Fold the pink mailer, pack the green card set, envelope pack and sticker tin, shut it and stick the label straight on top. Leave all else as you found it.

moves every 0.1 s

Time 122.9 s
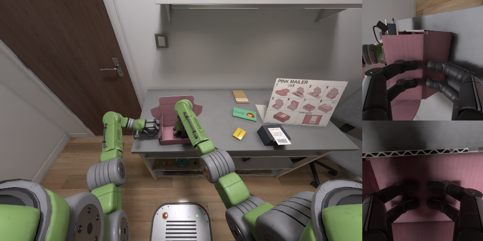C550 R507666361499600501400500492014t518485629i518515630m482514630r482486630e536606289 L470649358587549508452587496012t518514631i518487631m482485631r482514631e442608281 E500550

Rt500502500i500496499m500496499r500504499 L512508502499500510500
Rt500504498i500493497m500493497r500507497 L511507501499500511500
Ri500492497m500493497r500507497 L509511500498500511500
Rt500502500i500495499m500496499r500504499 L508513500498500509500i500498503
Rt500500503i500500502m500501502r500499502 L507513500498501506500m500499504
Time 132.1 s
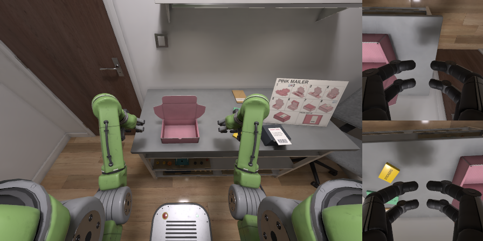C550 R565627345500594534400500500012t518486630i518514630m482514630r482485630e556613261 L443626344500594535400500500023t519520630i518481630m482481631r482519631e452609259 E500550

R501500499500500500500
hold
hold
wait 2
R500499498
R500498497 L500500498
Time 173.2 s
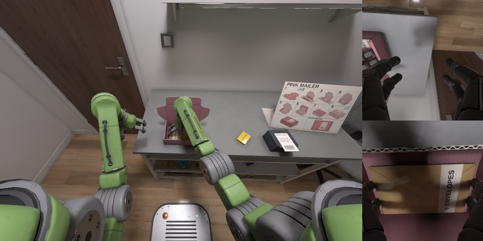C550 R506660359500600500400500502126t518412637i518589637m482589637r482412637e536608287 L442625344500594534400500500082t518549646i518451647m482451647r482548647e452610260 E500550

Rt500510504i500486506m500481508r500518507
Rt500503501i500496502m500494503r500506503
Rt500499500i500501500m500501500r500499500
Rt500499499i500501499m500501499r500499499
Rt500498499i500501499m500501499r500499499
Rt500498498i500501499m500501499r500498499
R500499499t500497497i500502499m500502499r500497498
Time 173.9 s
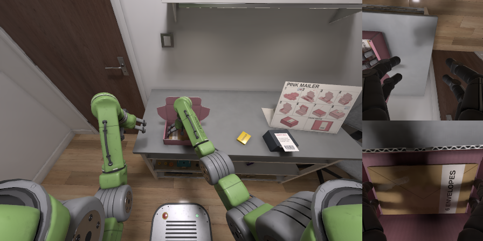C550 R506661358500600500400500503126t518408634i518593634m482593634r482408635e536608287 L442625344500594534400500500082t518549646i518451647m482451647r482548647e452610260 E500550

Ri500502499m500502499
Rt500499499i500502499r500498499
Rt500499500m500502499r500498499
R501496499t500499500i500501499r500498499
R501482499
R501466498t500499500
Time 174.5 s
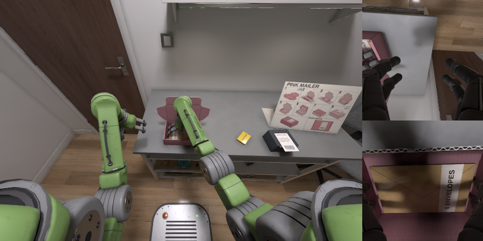C550 R506658358501600500400501503126t518406632i518594633m482596633r482405633e535606287 L442625344500594534400500500082t518549646i518451647m482451647r482548647e452610259 E500550

R503456496i500502499
R508455492t500502502i500497502m500497501r500503501
R518457488500500500500t500508507i500491507m500492506r500509506e508484493
R528461484501500500500t500513509i500488508m500488508r500512508
R540471484504499500500t500513509i500490507m500489508r500512509
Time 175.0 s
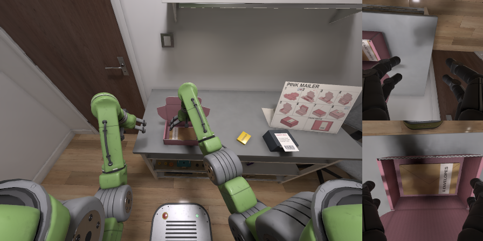C550 R513637354500600502400500503126t518413639i518587639m482589637r482412638e539597284 L442625344500594534400500500082t518549646i518451647m482451647r482548647e453610260 E500550

R549481486508499500500t500513508i500488507m500490507r500512508
R555488488510499500500t500509505i500487506m500488507r500512506
R557490488510499499500t500508503i500487504m500485505r500514504
R557491488510499499500t500507501i500490502m500485503r500512502
R556491488510499499500t500505500i500489500m500489500r500511500
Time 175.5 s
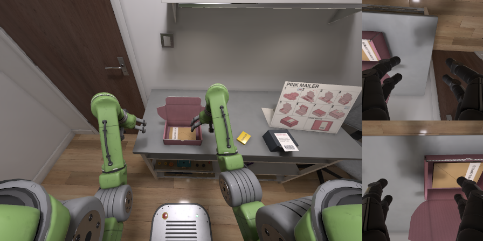C550 R539629349500598519400499501124t518429647i518569647m482569647r482432647e550603270 L442625344500594534400500500082t518549646i518451647m482451647r482548647e452610260 E500550

R556491489510499499500t500504500i500488500m500489500r500511500
R555491489510500499500t500505500i500488500m500489500r500511500
R544493491508500499500t500509500i500488500m500488500r500512500
R531496493505500499500t500510500i500495500m500495500r500504500
R516498496503500499500t500510500i500495500m500495500r500504500
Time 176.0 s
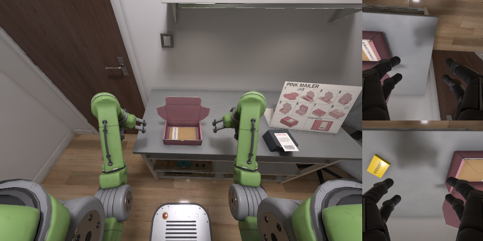C550 R563625345500594533400500499095t518441647i518552647m482553647r482448647e556610261 L442625344500594534400500500082t518549646i518451647m482451647r482548647e452610260 E500550

R506499498t500509500m500496500r500503500
Rt500501500i500497500m500497500
Rt500504500i500486500m500487500r500513500
Rt500502500i500499500m500499500r500501500
Rt500505500i500496500m500495500r500505500
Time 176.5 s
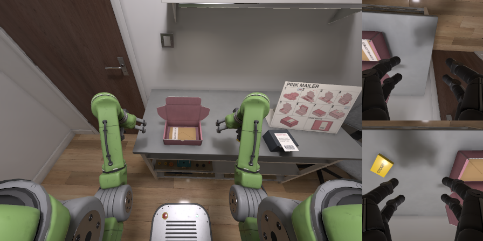C550 R565625345500594534400500500078t518449647i518543647m482544647r482456647e556610260 L442625344500594534400500500082t518549646i518451647m482451647r482548647e452610260 E500550

R501500499t500502500i500506500m500505500r500495500
hold
R501500499
hold
hold
hold
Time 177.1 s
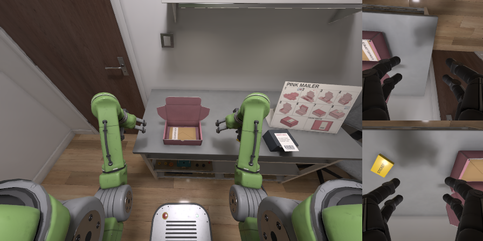C550 R565625345500594534400500500082t518451647i518549647m482548647r482452647e556611260 L442625344500594534400500500082t518549646i518451647m482451647r482548647e452610260 E500550

R516503503500511502500
R531507507501522504500
R540509509501528504500
R541509509501528504500
R541510508501528504500
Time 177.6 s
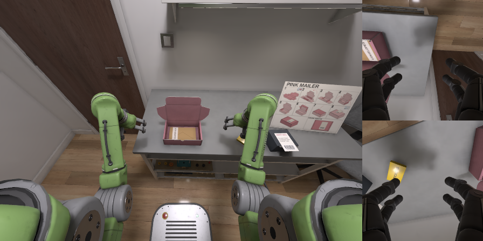C550 R580629348507594533406495534082t518451647i518549647m482549647r482452647e559611264 L442625344500594534400500500082t518549646i518451647m482451647r482548647e452610260 E500550

R541512506500527504500
R541519506495523505500
R540525507490518506500
R535529508487513506500
R528527507487509506500
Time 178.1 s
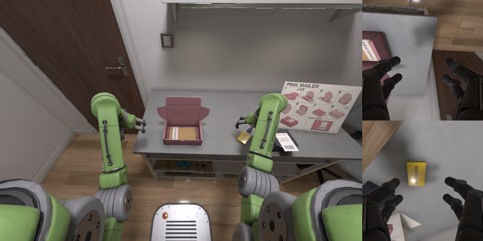C550 R600640352508598519425493566082t518451647i518549647m482549647r482452647e567607275 L442625344500594534400500500082t518549646i518451647m482451647r482548647e452610260 E500550

R516516503492505503500
R506505500497502501500
hold
hold
hold
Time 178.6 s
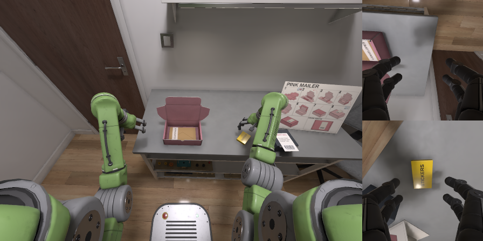C550 R604644353505599511429496570082t518451647i518549647m482549647r482452647e570605279 L442625344500594534400500500082t518549646i518451647m482451647r482548647e452610260 E500550

hold
hold
R499500500
hold
hold
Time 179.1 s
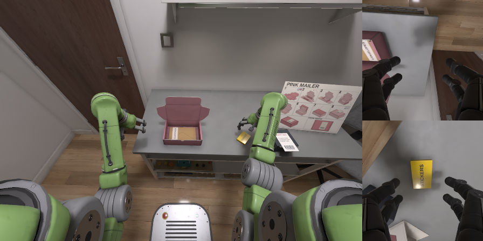C550 R604644353505599511428496570082t518451647i518549647m482549647r482452647e570605279 L442625344500594534400500500082t518549646i518451647m482451647r482548647e452610260 E500550

hold
R500516500496500502500t500502500i500499500m500499500r500501500
R500531501492500504500t500507500i500491500m500492500r500508500
R500532501492500504500t500503500i500498500m500498500r500502500
R500521501495500502500t500503500i500495500m500495500r500505500
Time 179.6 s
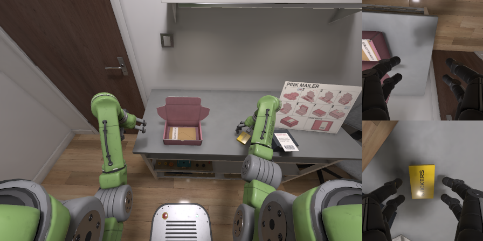C550 R604655353501600502429499570073t518456647i518544647m482544647r482456647e572606283 L442625344500594534400500500082t518549646i518451647m482451647r482548647e452610260 E500550

R500510499497500501500t500499500i500501500m500501500r500499500
hold
hold
hold
hold
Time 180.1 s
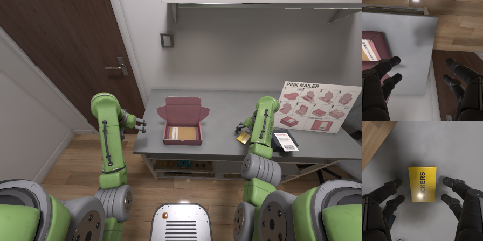C550 R604656353500600500429500570074t518455647i518545647m482545647r482455647e572606284 L442625344500594534400500500082t518549646i518451647m482451647r482548647e452610260 E500550

hold
hold
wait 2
R500504498
R500509499
R499513499
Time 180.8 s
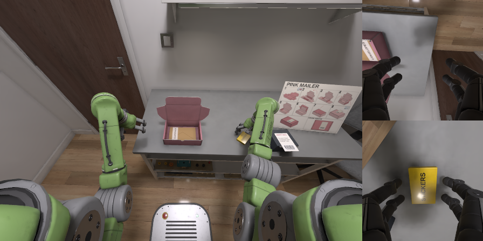C550 R604658353500600500428500570074t518455647i518545647m482545647r482455647e572607284 L442625344500594534400500500082t518549646i518451647m482451647r482548647e452610260 E500550

R499512499
R500508499
R500502499
hold
Rt500502500i500497500m500497500r500502500
Rt500508500i500492500m500492500r500508500
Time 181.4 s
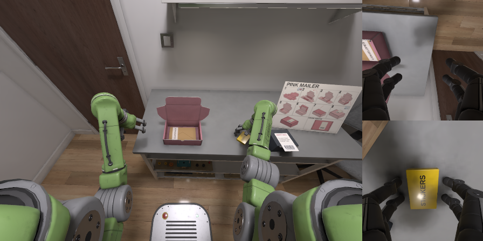C550 R604662353500600500428500570073t518455647i518544647m482545647r482455647e572609283 L442625344500594534400500500082t518549646i518451647m482451647r482548647e452610260 E500550

Rt500511500i500488500m500488500r500512500
Rt500512500i500488500m500488500r500512500
Rt500512500i500488500m500488500r500512500
Rt500504499i500495499m500495499r500505499
Rt500510497i500484496m500486497r500514497
Rt500517495i500474492m500475493r500523493
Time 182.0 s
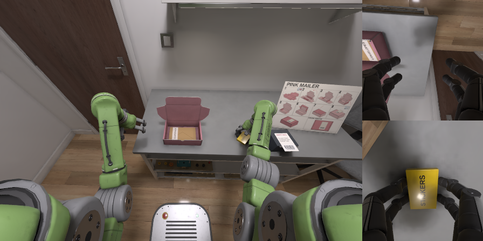C550 R604662353500600500429500570051t518467647i518533647m482534647r482467647e572609284 L442625344500594534400500500082t518549646i518451647m482451647r482548647e452610260 E500550

Rt500519494i500472491m500473492r500526492
hold
Ri500473492
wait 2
R499486499502500499500 Lt500493500i500505500m500505500r500495500
R498472498504500498500 Lt500487500i500511500m500511500r500489500
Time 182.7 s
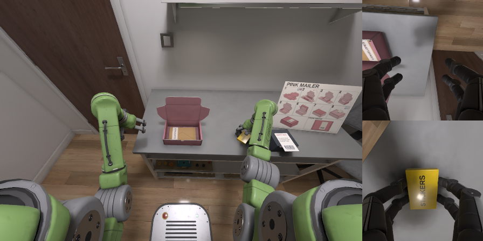C550 R604658353501600502429499570049t518468646i518533646m482533646r482468646e572609283 L442625344500594534400500500076t518545647i518454647m482454647r482546647e452610259 E500550

R494461497507498497500 Lt500488500i500512500m500512500r500488500
R488459496509497496500 Lt500489500i500512500m500512500r500488500
R480456494513495494500 Lt500489500i500512500m500512500r500488500
R474456492516492492500 Lt500488500i500512500m500512500r500488500
R468461491515487492500 Lt500499500i500502500m500502500r500498500
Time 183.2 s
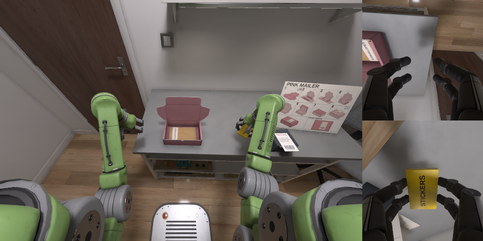C550 R595637351510597524422493562049t518468646i518533646m482533646r482468646e565608272 L442625344500594534400500499038t518526647i518472647m482472647r482528647e452610260 E500550

R464468492512483494500 Lt500494499i500510498m500510498r500491498
R462478492506478495500 Lt500497500i500503500m500503500r500497500
R460486492501474496500 Lt500496500i500505500m500505500r500495500
R459490491499472496500 Lt500494499i500509498m500509498r500491498
R459491491498472496500 Lt500499500i500501500m500502500r500499500
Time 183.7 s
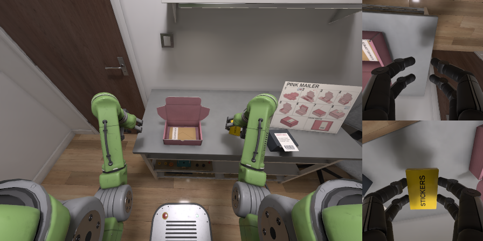C550 R575628347506594535403497524049t518468646i518533646m482533646r482468646e558609262 L442625344500594534400500499024t518521646i518481646m482480646r482520645e452610260 E500550

R457494492498475497500
R455497494497479498500 Lr500503501
R451504499495487499500
R448508505493495500500 Lm500499500
R446511509492500500500
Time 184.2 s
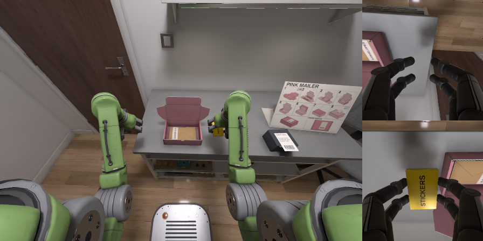C550 R550629347501596528400501500049t518468646i518533646m482533646r482468646e553608262 L442625344500594534400500499029t518522646i518478646m482478646r482522646e452610260 E500550

R446511510492501501500
R445512509492501501500
R445512508492501501500
R446511508493501501500
R449510509494501501500
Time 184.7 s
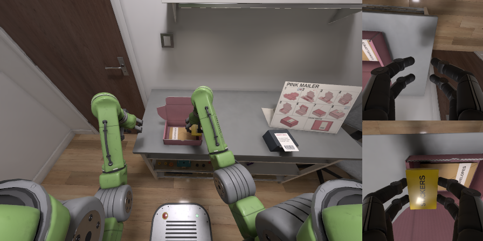C550 R522635351501599514400501502049t518468646i518533646m482533646r482468646e545602273 L442625344500594534400500499029t518522646i518478646m482478646r482522646e452610260 E500550

R465507506496500501500
R483504502498500501500
R496501500
hold
hold
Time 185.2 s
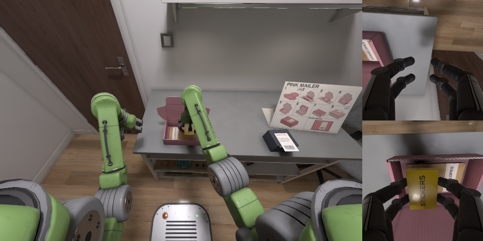C550 R515637353501599511400501502049t518468646i518533646m482533646r482468646e541600278 L442625344500594534400500500029t518522646i518478646m482478646r482522646e452610260 E500550

hold
hold
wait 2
R502499498 L501499500
hold
hold
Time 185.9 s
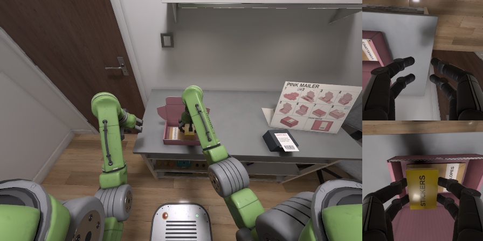C550 R516637352501599511400500502049t518468646i518533646m482533646r482468646e541600277 L442625344500594534400500500029t518522646i518478646m482478646r482522646e452610260 E500550

hold
R489505506496500500500
R480511512493500500500
R478515514493500500500
R482518511494501501500
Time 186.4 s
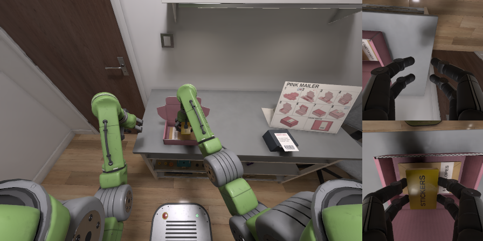C550 R510641356501600503400501502049t518468646i518533646m482533646r482468646e537597285 L442625344500594534400500499029t518522646i518478646m482478646r482522646e452610260 E500550

R489521506
R497524502
R501523499
R501520499
R501516499
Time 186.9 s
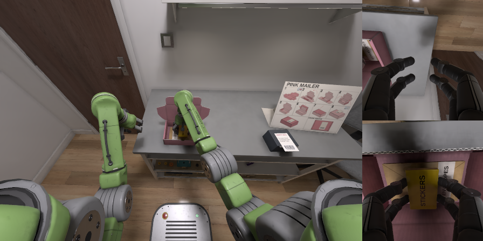C550 R507652358500600500400500503049t518468646i518533646m482533646r482468646e536602288 L442625344500594534400500500029t518522646i518478646m482478646r482522646e452610260 E500550

R501514499
hold
R500502499
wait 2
Rt500513497i500479495m500480495r500519495
Rt500505499i500493499m500493499r500507499
Rt500499500i500501500m500501500r500499500
Rt500499500m500501500r500499500
